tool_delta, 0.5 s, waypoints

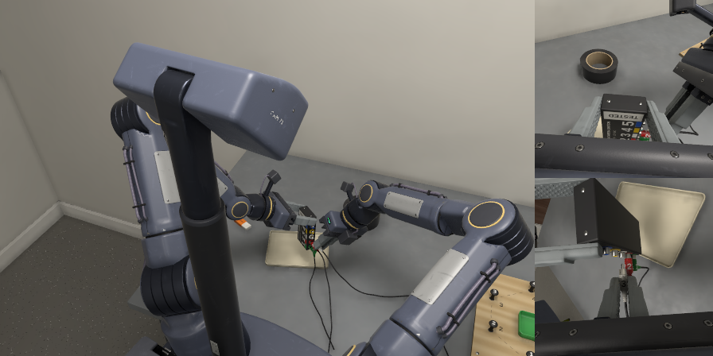R 95 899 831, -56 82 13, 80 50 32, 10. L 59 856 899, 79 52 32, 41 -8 -91, 55. Base. Camera 1030, -3 63 78, 100 5 0

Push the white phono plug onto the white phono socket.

R509501503500500500490 L500500500500500500490 B500500500
